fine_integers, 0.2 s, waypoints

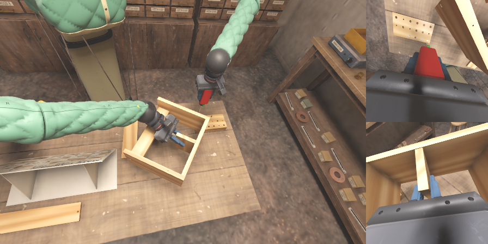R 745 79 174, 71 45 -55, 51 -86 -4, 15. L 630 278 232, 0 1 -100, -42 -91 0, 42. Base. Camera 950 -181 868, -35 39 -85, 58 80 13
74528,7896,17430,-24513,-6431,-13072,1547,63015,27824,23168,-30632,6780,69,4182,0,0,0

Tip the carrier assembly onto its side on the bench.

76307,8395,12486,-24759,-7147,-12856,0,62956,27721,23183,-30620,6779,97,3198,6,4,3
